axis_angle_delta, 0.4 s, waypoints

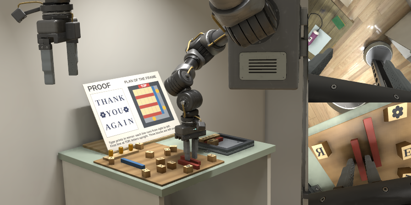R 328 -276 34, 0 0 -100, 63 78 0, 24. L 461 469 457, 0 0 -100, 0 -100 0, 110. Camera -31 1496 621, 26 -94 -21, -97 -26 -4

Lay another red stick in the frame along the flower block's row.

right position: 0.0 0.0 -0.7; rotation: 0.17 -0.95 -0.27 0.1
left position: 0.0 0.0 0.0
